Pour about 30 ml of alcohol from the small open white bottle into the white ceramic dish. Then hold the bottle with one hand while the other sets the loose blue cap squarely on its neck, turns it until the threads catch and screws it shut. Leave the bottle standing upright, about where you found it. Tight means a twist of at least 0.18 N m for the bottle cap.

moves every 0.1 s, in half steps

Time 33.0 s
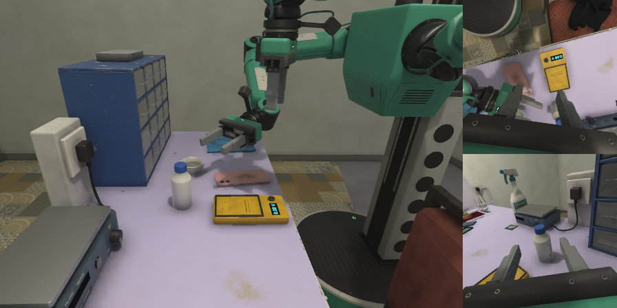C524 R488562400433518428427500568064e526514525 L523532391500600500461500408054e592468329

hold
hold
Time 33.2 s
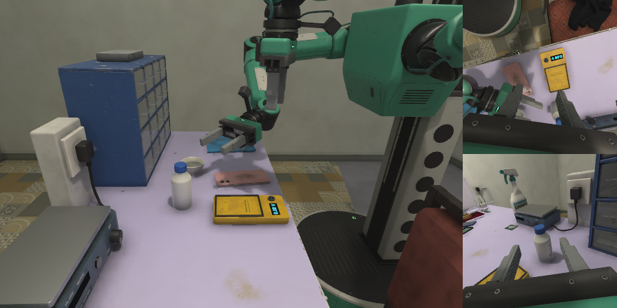C524 R488562400433518428427500568064e526514525 L523532391500600500461500408054e592468329

hold
hold
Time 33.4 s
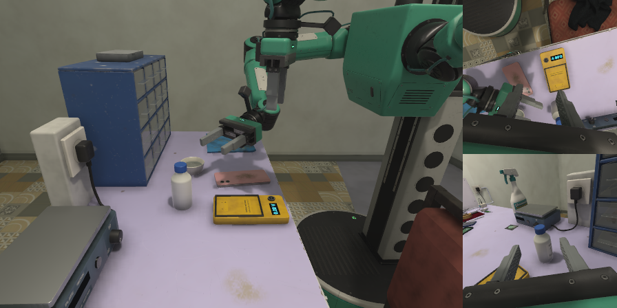C524 R488562400433518428427500568064e526514525 L523532391500600500461500408054e592468329

hold
hold
